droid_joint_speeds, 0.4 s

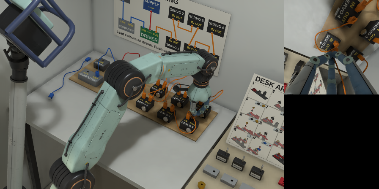R joints 21 17 76 6 73 -23, 521 -177 96, 4 1 -100, 100 1 4, 0, tips 0 -6 149, 8 4 150, -8 4 150. Torso joints 55. Base. Camera -607 -607 1152, 66 40 -64, 56 -83 5

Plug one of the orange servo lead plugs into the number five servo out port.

[0.00, 0.00, 0.00, 0.00, 0.00, 0.00, 0.90, 0.000, 0.031, -0.022, -0.043, -0.025, -0.032, 0.038, -0.023, -0.031, 0.000, 0.000, 0.000, 0.000]
